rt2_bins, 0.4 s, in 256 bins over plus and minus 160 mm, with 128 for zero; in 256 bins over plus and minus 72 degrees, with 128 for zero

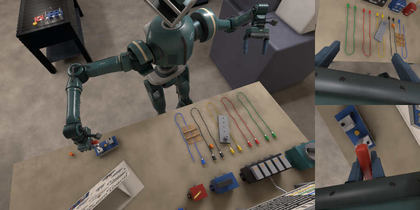R 217 -660 154, 1 0 -100, 93 -36 1, 16. L 343 339 321, 58 -45 -68, -42 -88 23, 110. Base. Camera 667 -466 1025, -45 22 -87, 56 83 -7

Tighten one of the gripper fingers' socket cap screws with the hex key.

0 127 128 128 128 128 189 255 128 128 128 128 128 128 0 128 128 128
